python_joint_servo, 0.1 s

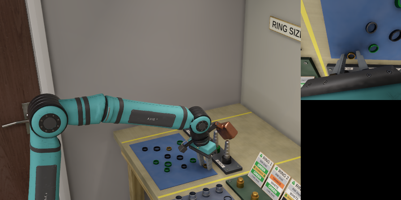R joints 1 4 104 5 60 -22, 730 10 14, 20 7 -98, -34 94 0, 32. Camera 71 -1310 999, 29 86 -43, 94 -33 -4
arm.servo_j([0.010, 0.071, 1.824, 0.086, 1.045, -0.392])
arm.gripper.move(0.032)

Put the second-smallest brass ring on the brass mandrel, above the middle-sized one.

arm.gripper.move(0.015)
